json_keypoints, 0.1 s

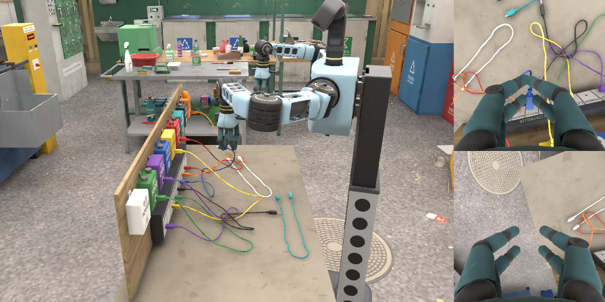R 401 -331 1116, 2 0 -100, 0 100 0, 30, tips 18 -23 131, 19 24 131, -19 23 131, -19 -24 131. L 379 239 1077, -2 -1 -100, 4 100 -1, 0, tips 18 1 130, 19 -7 132, -19 -10 131, -19 11 130. Base. Camera -51 1533 1657, 29 -87 -40, -95 -32 -1
{"right": {"points": [398.0, -330.9, 1235.9, 400.6, -355.8, 1115.9, 400.8, -305.7, 1116.0], "thumb": [18.4, -22.7, 130.7], "index": [18.6, 23.5, 130.9], "middle": [-18.6, 23.1, 131.1], "ring": [-18.6, -23.5, 131.0]}, "left": {"points": [380.8, 240.7, 1197.3, 379.3, 249.1, 1077.2, 378.5, 229.1, 1077.5], "thumb": [18.2, 0.9, 129.5], "index": [18.6, -7.3, 132.0], "middle": [-18.6, -10.3, 130.8], "ring": [-18.6, 11.3, 130.3]}, "base": [0.0, 0.0, 0.000]}

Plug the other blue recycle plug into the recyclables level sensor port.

{"right": {"points": [398.0, -330.7, 1235.9, 400.7, -356.0, 1116.0, 400.9, -305.7, 1115.9], "index": [18.6, 23.8, 130.7], "middle": [-18.6, 23.1, 131.2], "ring": [-18.6, -23.5, 131.1]}, "left": {"points": [409.6, 316.9, 1199.9, 405.0, 326.2, 1080.0, 409.4, 306.7, 1079.9], "thumb": [18.2, -26.6, 107.5], "index": [18.6, 36.2, 91.0], "middle": [-18.6, 32.2, 94.3], "ring": [-18.6, -30.7, 95.8]}, "base": [-0.1, 0.1, 0.000]}
